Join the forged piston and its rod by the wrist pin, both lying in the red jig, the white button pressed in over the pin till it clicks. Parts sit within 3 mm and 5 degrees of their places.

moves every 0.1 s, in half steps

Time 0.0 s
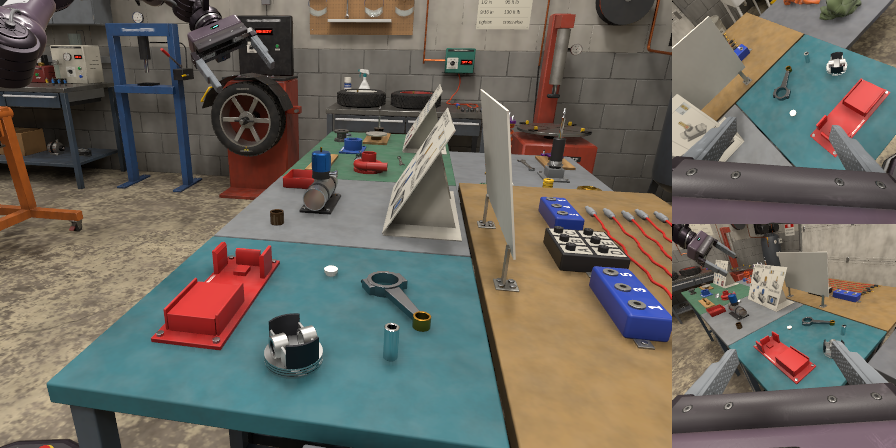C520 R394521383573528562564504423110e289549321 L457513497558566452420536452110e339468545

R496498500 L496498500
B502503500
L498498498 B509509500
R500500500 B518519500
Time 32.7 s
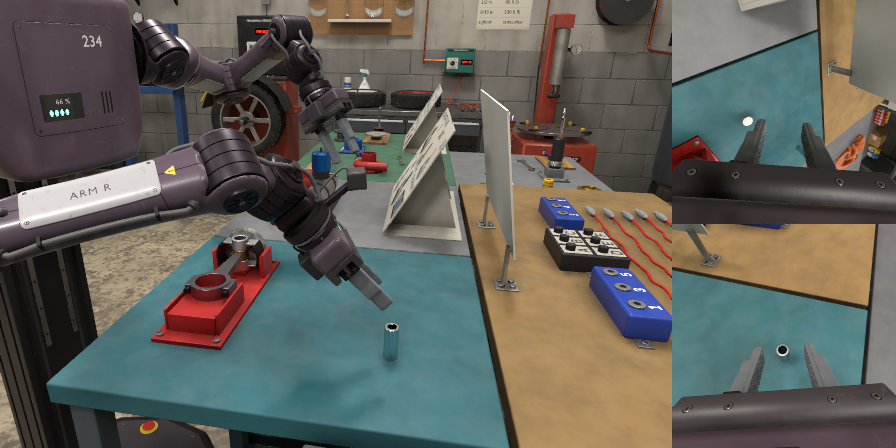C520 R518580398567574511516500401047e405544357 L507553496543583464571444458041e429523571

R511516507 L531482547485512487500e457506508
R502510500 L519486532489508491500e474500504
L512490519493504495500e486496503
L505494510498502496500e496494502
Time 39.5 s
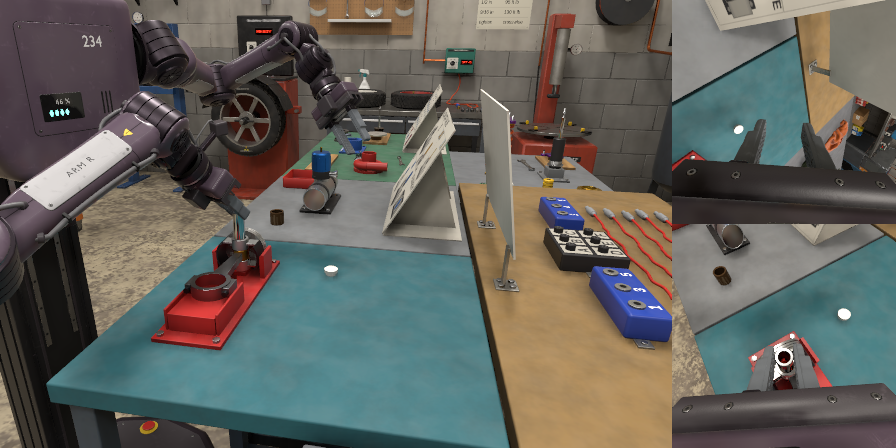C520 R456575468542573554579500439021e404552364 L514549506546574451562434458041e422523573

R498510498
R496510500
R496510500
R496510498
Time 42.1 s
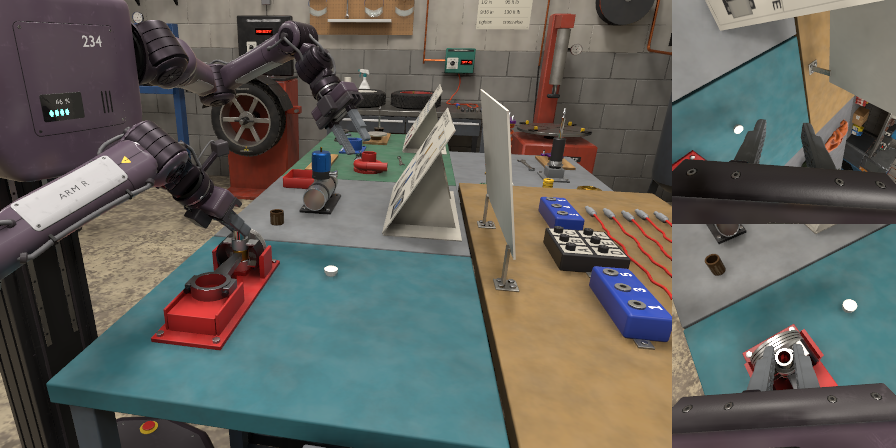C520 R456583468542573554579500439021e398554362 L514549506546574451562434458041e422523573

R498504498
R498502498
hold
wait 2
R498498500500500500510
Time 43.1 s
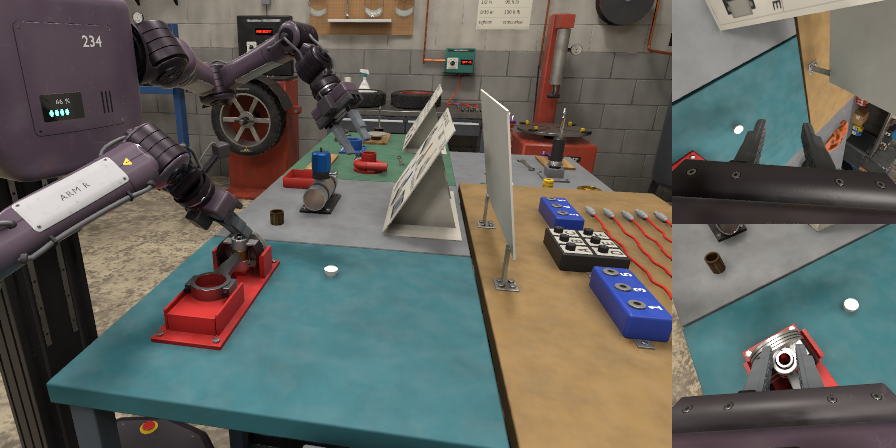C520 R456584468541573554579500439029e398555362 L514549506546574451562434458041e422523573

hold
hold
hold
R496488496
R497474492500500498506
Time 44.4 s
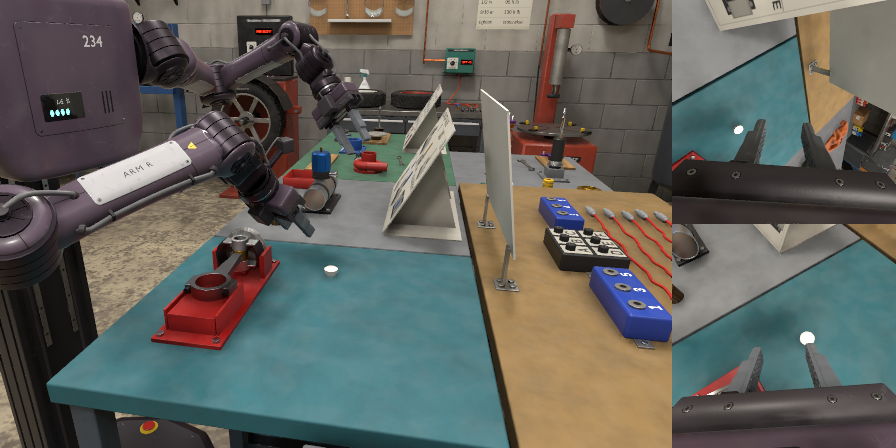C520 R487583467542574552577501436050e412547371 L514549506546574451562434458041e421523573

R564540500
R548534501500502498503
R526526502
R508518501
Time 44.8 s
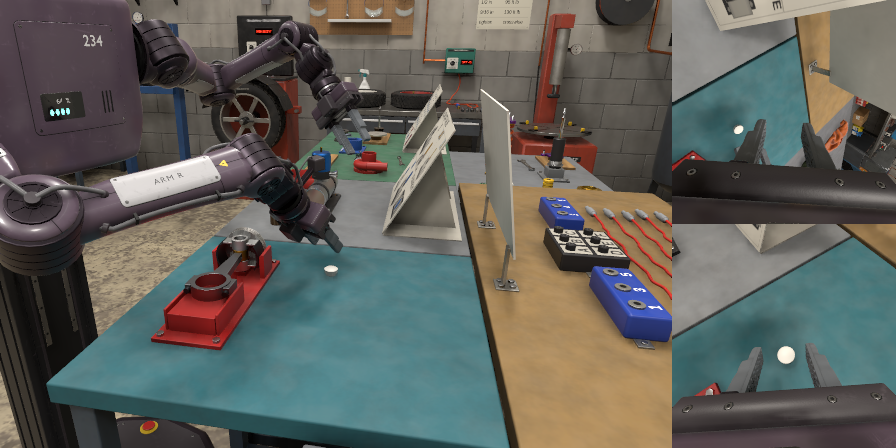C520 R498591467543574551576500435050e416546376 L514549506546574451562434458041e421523573

R500510500
hold
hold
hold
hold
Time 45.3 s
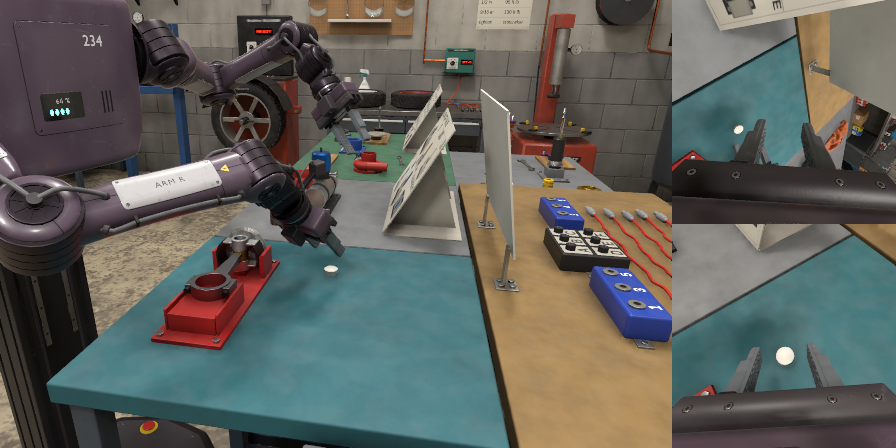C520 R499592467544574551576500435053e416547377 L514549506546574451562434458041e421523573

R500510504500500500497
R505524508
R507538511
R505544512
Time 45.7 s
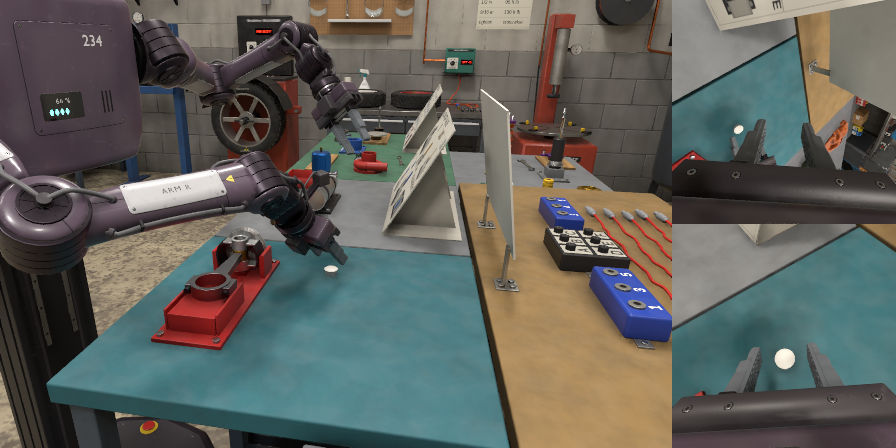C520 R500599470543574551576500435050e416547379 L514549506546574451562434458041e421523573

R503536508500500500500
R500522502500500500492
R498510500
hold
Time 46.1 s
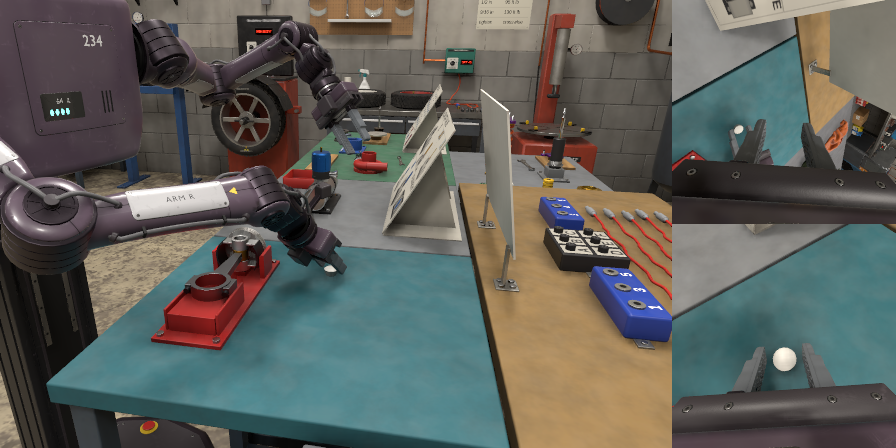C520 R501604470543574551576500435042e416548381 L514549506546574451562434458041e421523573

hold
R498498500500500500469
hold
hold
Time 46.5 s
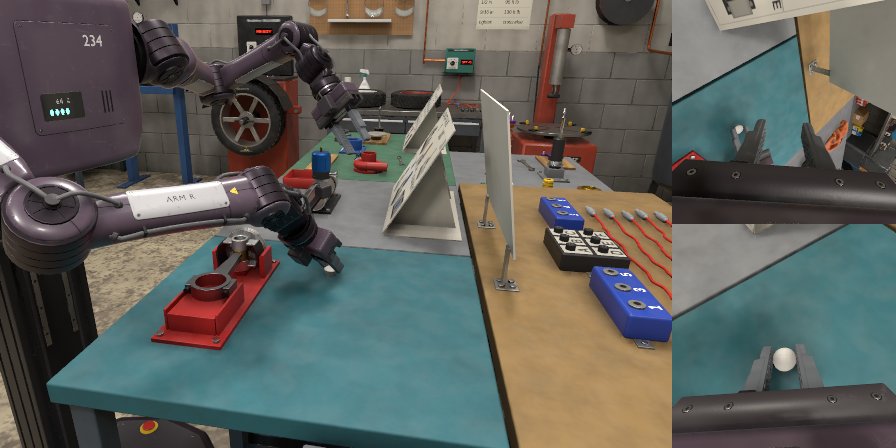C520 R501604470543575551576500435026e416548382 L514549506546574451562434458041e421523573

R498496498
hold
hold
hold
R498488498
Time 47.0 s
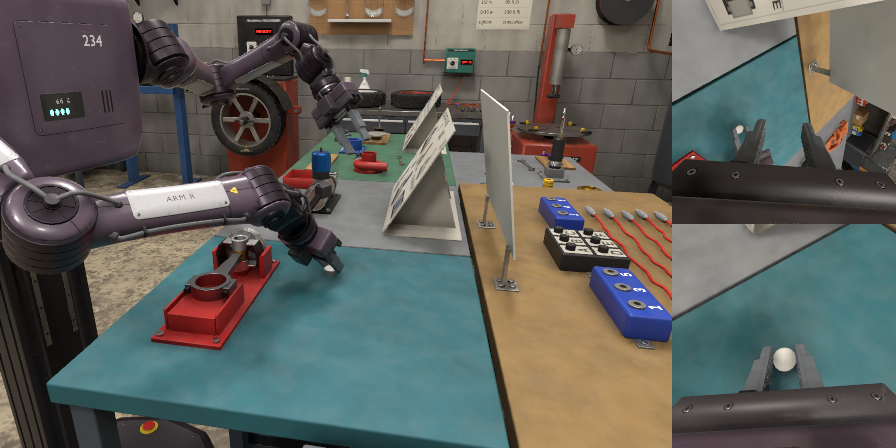C520 R501603470543574551576500435026e416548381 L514549506546574451562434458041e421523573

R496476498
R488458499
R476442498e499496488
R451438497500498500500e490504479
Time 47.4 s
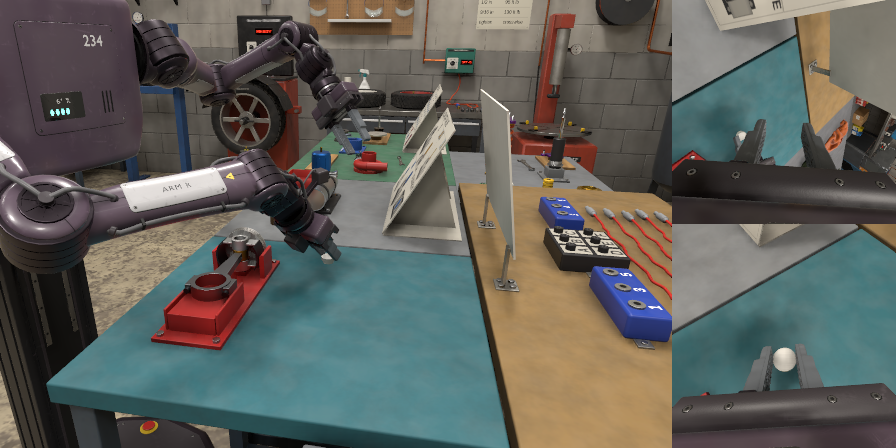C520 R499595470543574551576500435026e416547379 L514549506546574451562434458041e421523573

R427442497
R415446498500498500500
R411454496500496500500
R409462497500496500500
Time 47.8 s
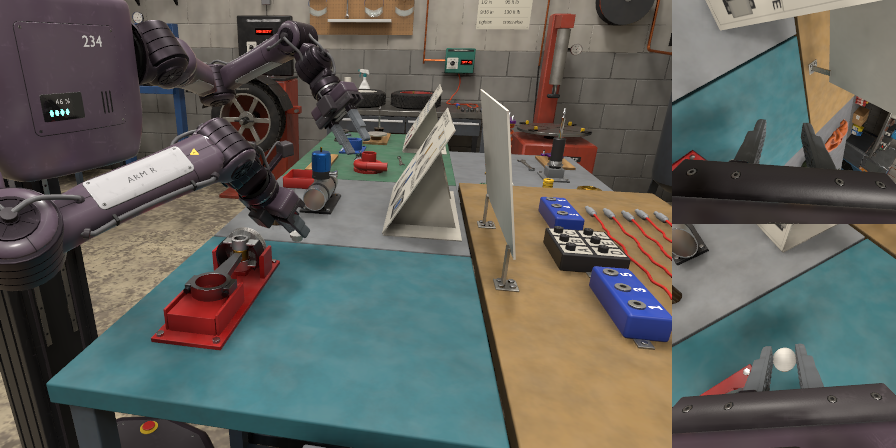C520 R481583469543574552577500436026e411549371 L514549506546574451562434458041e421523573

R407466497500496500500
R411474496
R417482498500498502500
R432494498500498502500
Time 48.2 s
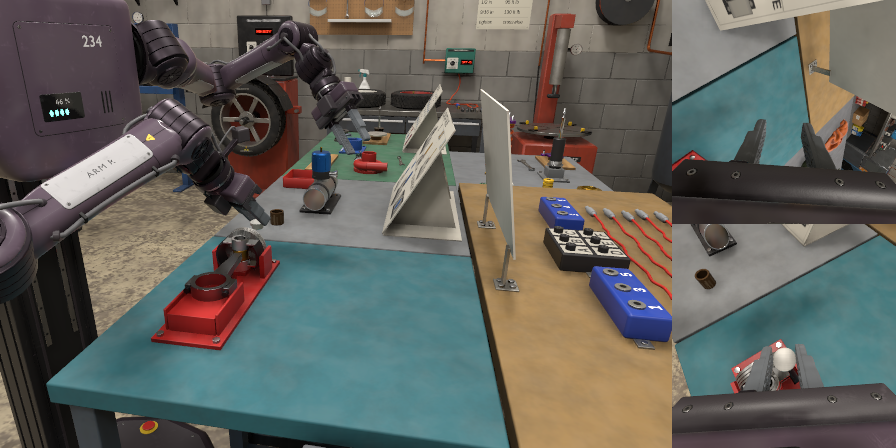C520 R465578468542574552578499438026e406551366 L514549506546574451562434458041e422523573

R450502499e481512494
R472510499500498500500e484512498
R488512499e490508499
R496508498
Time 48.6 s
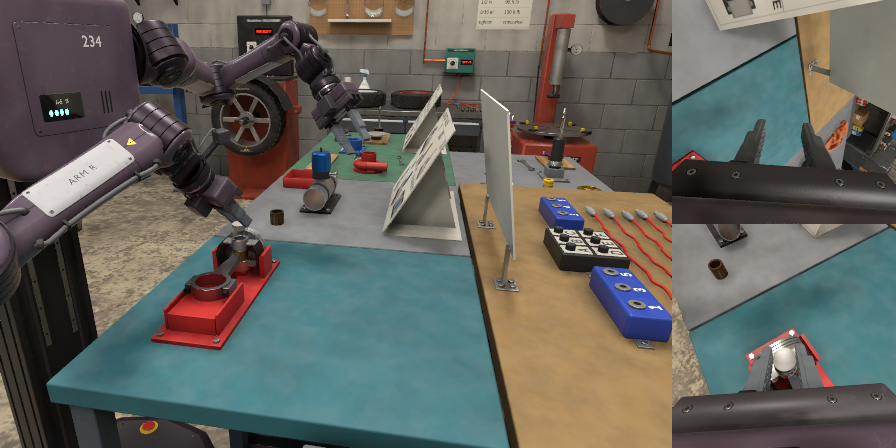C520 R456579468541574553579500439026e402553365 L514549506546574451562434458041e422523573

hold
hold
hold
R498508500
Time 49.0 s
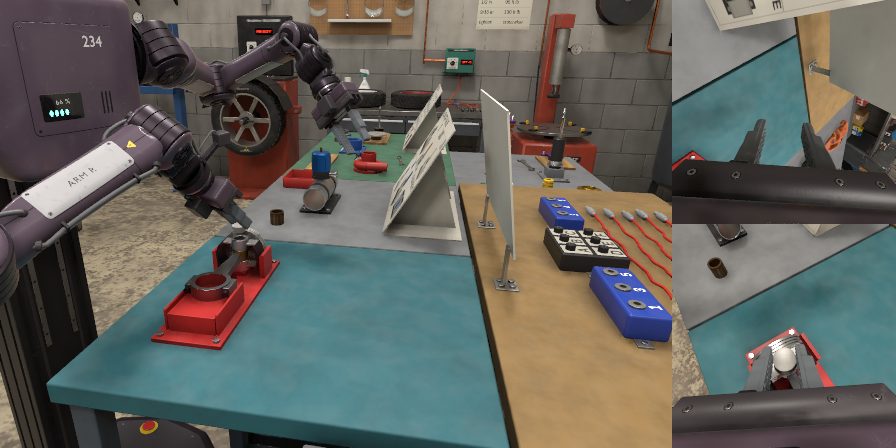C520 R456580468541574553579500439026e402553364 L514549506546574451562434458041e422523573

R498516500
R498518498
R498516498500500500500
R496514498
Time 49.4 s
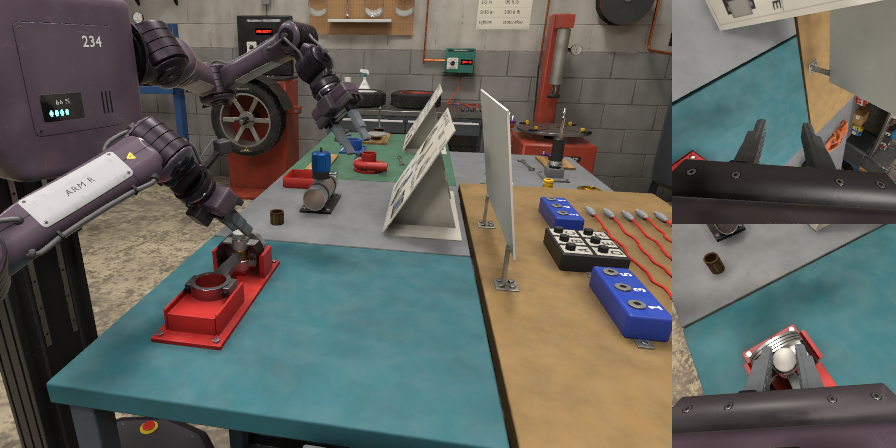C520 R456583468541574553579500439026e400554364 L514549506546574451562434458041e422523573

R496512498
R498512500
R498510500
R498512500
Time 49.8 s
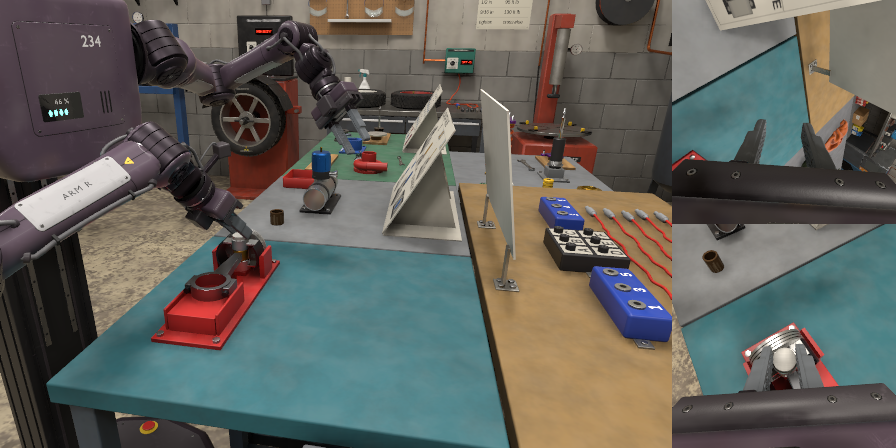C520 R456585468541574553579500439026e399555363 L514549506546574451562434458041e422523573

R498510500
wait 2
R498506500
R498502500
R498500500
R498496500
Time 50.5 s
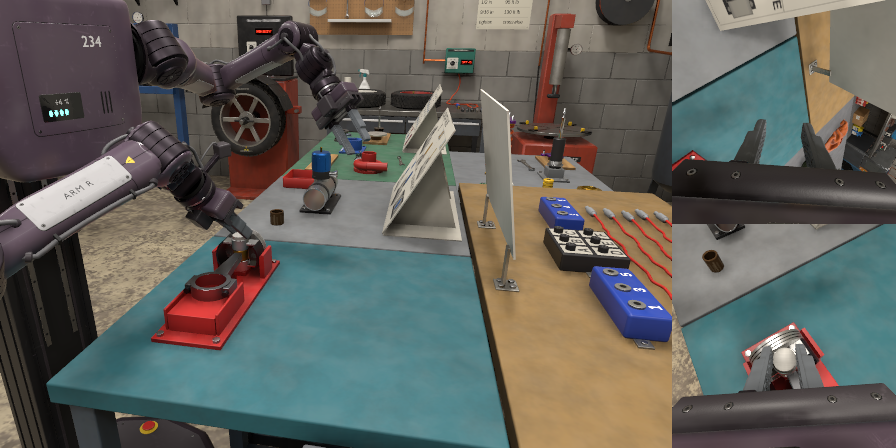C520 R456585468541574553579500439026e399555363 L514549506546574451562434458041e422523573

hold
hold
R498496500500500500510
R498498500500500500506
hold
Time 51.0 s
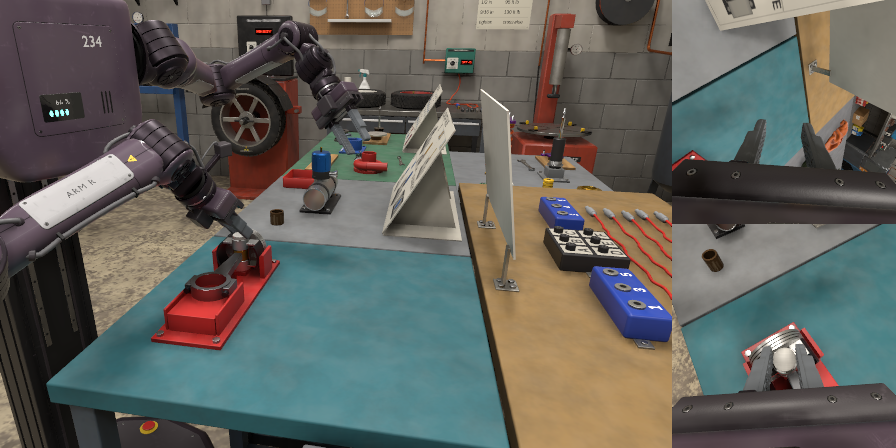C520 R456585468541575553579500439026e400554364 L514549506546574451562434458041e422523573

hold
hold
hold
hold
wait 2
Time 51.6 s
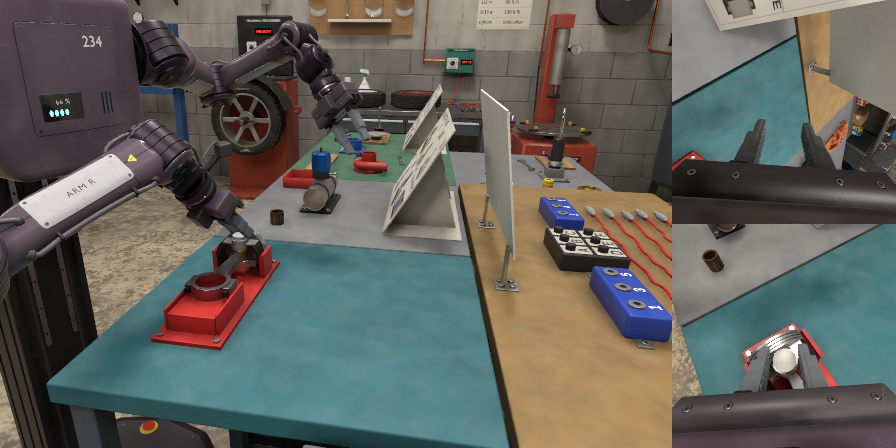C520 R456584468541575553579500439032e400554364 L514549506546574451562434458041e422523573

R496488496
R493474493500500500504
R486456483
R479442468500500500521
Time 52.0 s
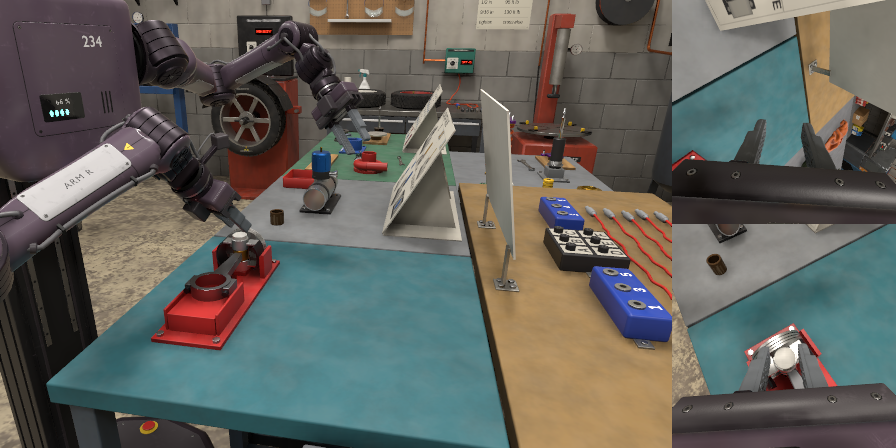C520 R455579466541575553579500439032e401553363 L514549506546574451562434458041e422523573

R468444443e498464456
R459452424500500500523e481446427
R456458418e468432415
R459464424500500500510e457440426
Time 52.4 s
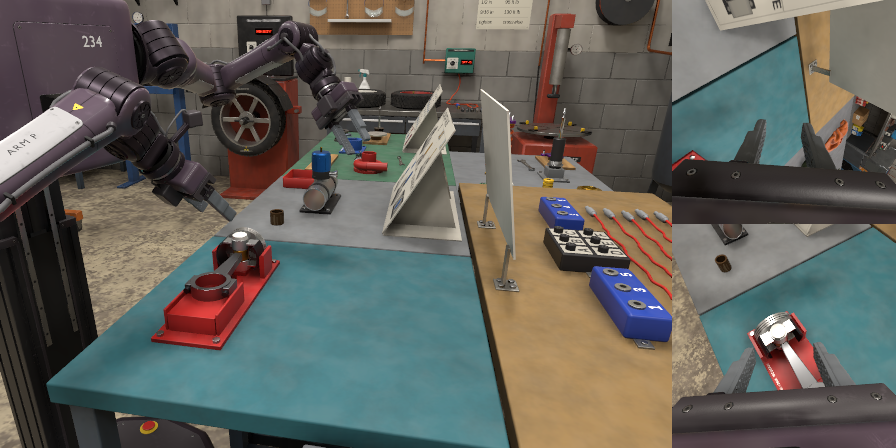C520 R447568452541574553579500439068e397542349 L514549506546574451562434458041e422523573

R466470439
R473476452
R481484468500498500503
R488492481
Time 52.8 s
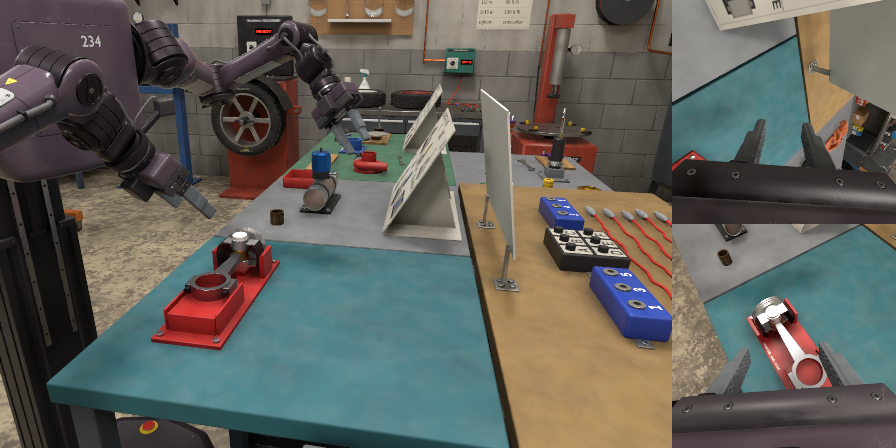C520 R442563441541574553579500439080e388535339 L514549506546574451562434458041e421523573

R493496491
hold
hold
hold
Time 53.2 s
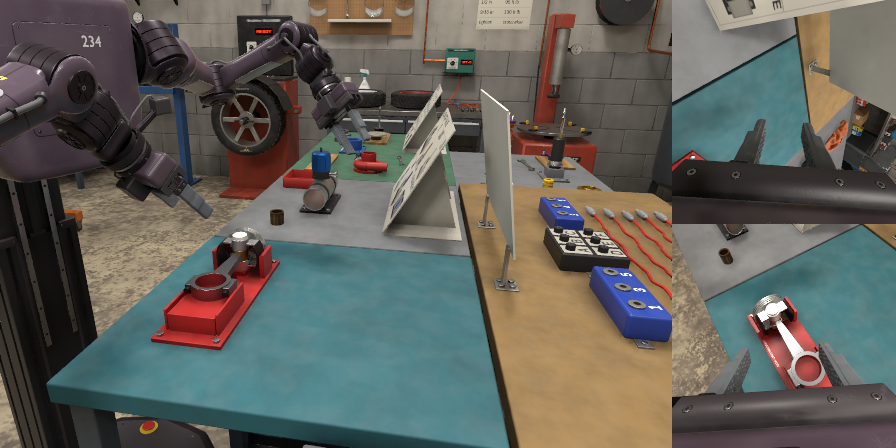C520 R441562439541574553579500439080e387535338 L514549506546574451562434458041e422523573

hold
hold
hold
hold
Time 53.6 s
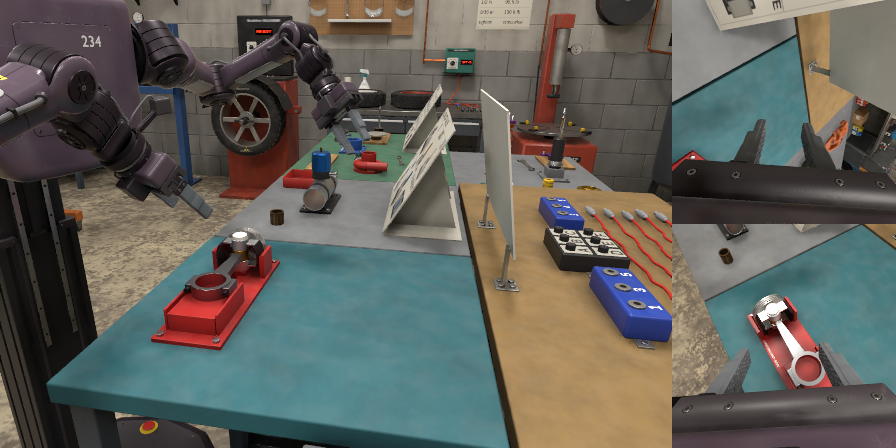C520 R441562439541574553579500439080e387535338 L514549506546574451562434458041e422523573

hold
hold
hold
hold
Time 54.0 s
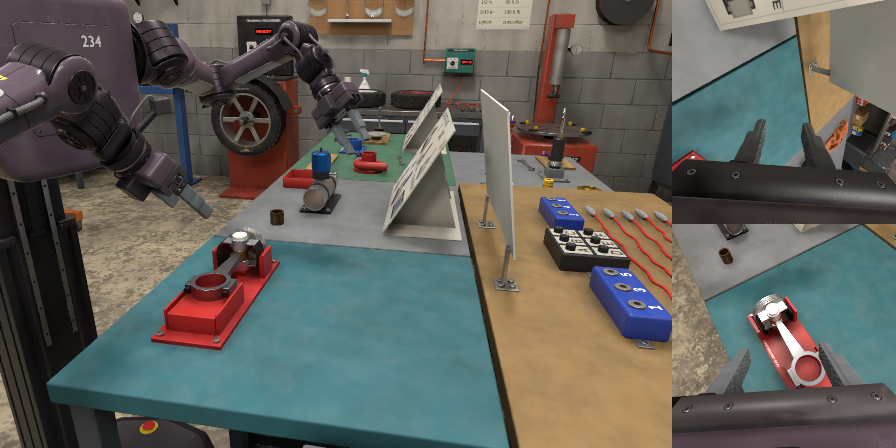C520 R441562439541574553579500439080e387535338 L514549506546574451562434458041e422523573

done
